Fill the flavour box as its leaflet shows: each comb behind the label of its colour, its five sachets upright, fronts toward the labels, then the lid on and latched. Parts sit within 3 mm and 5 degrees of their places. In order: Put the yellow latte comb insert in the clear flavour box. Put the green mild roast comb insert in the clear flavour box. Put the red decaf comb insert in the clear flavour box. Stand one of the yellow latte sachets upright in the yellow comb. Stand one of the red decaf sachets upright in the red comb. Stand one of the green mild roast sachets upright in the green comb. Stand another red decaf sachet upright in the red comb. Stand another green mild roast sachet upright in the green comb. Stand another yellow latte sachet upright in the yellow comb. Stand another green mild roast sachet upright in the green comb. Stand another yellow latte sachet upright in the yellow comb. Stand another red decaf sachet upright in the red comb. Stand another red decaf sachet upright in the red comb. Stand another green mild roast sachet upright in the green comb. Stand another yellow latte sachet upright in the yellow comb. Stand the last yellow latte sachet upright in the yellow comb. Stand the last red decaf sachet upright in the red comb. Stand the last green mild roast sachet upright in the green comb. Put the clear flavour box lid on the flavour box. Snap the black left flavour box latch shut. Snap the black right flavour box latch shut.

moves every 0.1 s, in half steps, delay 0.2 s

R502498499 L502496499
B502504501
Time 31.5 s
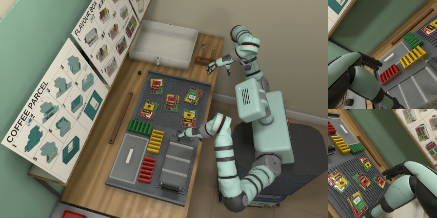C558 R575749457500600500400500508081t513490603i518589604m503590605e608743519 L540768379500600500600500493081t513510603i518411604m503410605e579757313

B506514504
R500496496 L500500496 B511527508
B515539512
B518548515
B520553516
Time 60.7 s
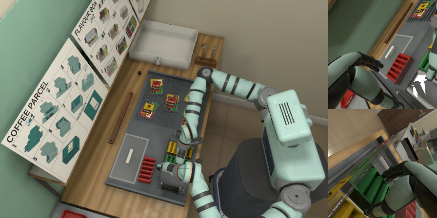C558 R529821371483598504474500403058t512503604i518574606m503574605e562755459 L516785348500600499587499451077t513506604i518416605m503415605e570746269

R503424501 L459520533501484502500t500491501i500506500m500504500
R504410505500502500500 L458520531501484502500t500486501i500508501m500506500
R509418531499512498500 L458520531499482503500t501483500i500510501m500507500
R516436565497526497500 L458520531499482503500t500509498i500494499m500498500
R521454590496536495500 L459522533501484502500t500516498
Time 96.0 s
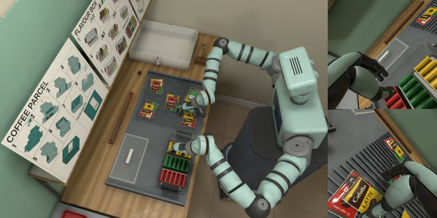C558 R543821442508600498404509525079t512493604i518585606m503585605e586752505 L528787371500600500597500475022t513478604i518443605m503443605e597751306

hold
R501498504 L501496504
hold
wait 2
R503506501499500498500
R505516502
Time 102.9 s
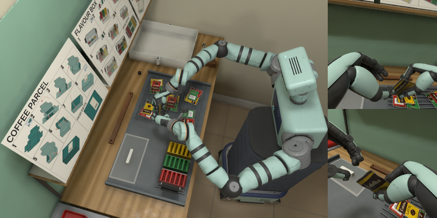C558 R505790430496580440401503510000t511533605i517542605m504546605e585756504 L507777417493561579600505504022t513478604i518443605m504443605e581769329

R503500501
L503498501501500502500t500498500i500502500m500502500
L507504506506496511500t500495500i500504500m500504500
L511510513509494518500m500504500
L508516521506496515500i500504500m500505500
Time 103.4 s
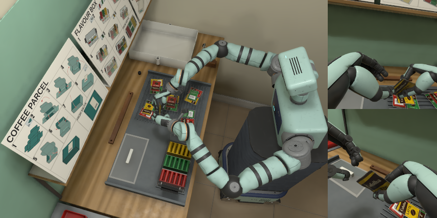C558 R505790430495579439401502511000t511533605i517542605m503546605e585756505 L507777417492560580600507505021t513477604i518444605m504444605e581769329

L501516525502498506500t500497500i500504500m500505500
L498512524t500497500i500504500m500505500
L501506515t500497500i500504500m500505500
L502500506t500496500i500505500m500505500
Lt500496500i500505500m500505500
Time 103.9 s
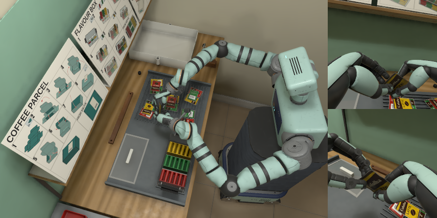C558 R505790430495579440401502511000t511533605i517542605m503546605e585756505 L507781423485556582599515508009t513472604i518450605m504451605e582777332

Rt506519492 Lt500496500i500505500m500505500
Lt500496500i500505500m500501500
Lt500498499i500501499m500501499
Lt500494498i500503498m500502498
Lt501493497i499504497m500503498
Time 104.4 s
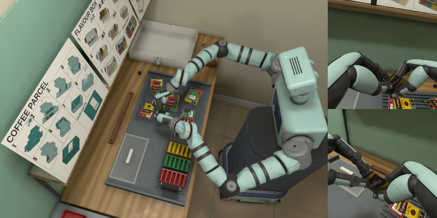C558 R505790430495579440401502511000t511533605i517542605m503546605e585756505 L507781423485556582599515508000t513468605i518455606m503455606e582777332

Lt501492497m500504498
L504496499
hold
hold
R502496499t505515495i500495498m500497499 L504494499
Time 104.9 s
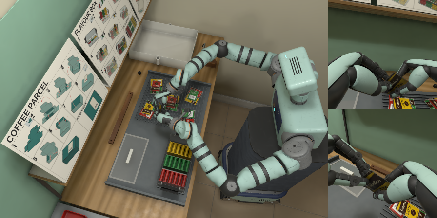C558 R505790429495579439401502511000t512533605i517542605m503546605e585756505 L507781423485556582599515508000t513467604i517456605m503455605e582777332

Rt502505499i500498500m500499500
R503494501t500499500i500501500m500501500
Rt500499500i500502501m500501500 L503494501
R504494500t500499500i500503501m500502500 L503492501
Rt500499499i500504501m500503500 L504492499
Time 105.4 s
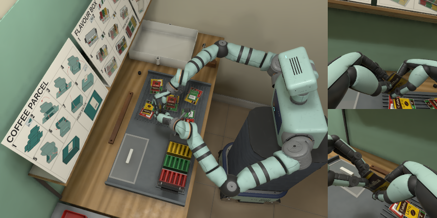C558 R505790429495580440401502511001t512530605i517542605m503547605e585756505 L507781423485556582599515508000t513467604i517456605m503456605e582777332

R502498506t500496499i500508500m500506500 L504490492
R501502515502498499500t501490499i499514500m500511500 L505484485
R503514531503494501500t501486500i500517500m500514500e505506513 L510472469
R509526541506486504500t501483500i500518499m500518500 L514464452497502499500
R535530525516464509500t500484500i501517499m500517500 L527470441480508499500
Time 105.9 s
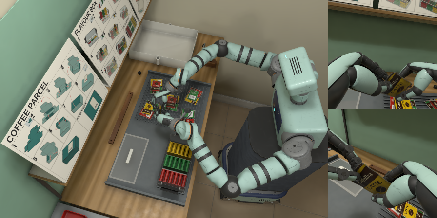C558 R505790432496580440401502510016t512525604i517552606m503555605e586756506 L507778420485556582599515508000t513467604i517455605m503456605e582776330

R561530503526444512500t500489500m500510500 L542480435463514499500t499493498
R573530490529434515500m500504500 L549488432452518497500
R576530486530430517500 L551498436445520495500
R576532486532430516500 L548510441442520494500
R576532486531430514500 L546522446443520496500
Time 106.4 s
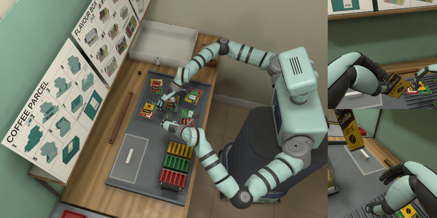C558 R518800435509591459406494466052t512507605i518571605m503572605e589760513 L516774403493577564599514494000t513467604i517455605m503456605e587763317

R576532486531432514500 L539540456449520496500
R578532486529432515500 L532554465456516495500
R578534486531432514500 L520558480471510496500
R572536488529436515500 L508558493
R554550490521452509500 L503558501
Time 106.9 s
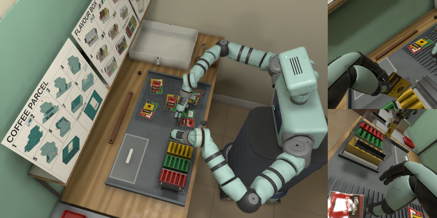C558 R538810433510599494446500416053t512506605i518572605m503572605e590764514 L527785389503597524597503474000t513467604i517455605m503456605e590754312

R536560493514470503500 L503552501
R518540497507486502500 L503532501
hold
hold
R503496501
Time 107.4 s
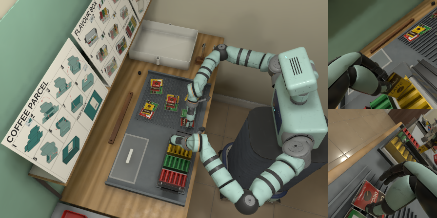C558 R548822432503599510475510404053t512506605i518572605m503572605e590770512 L527798389504598521596502473000t513467604i517455605m503456605e591761312

R502498499 L502498499500502500500
R501506497502500499500 L499504498503510503500
R501514497 L499510496506516504500e508512493
R502516499 L501514497505512502500e505510496
R503514501 L502514499
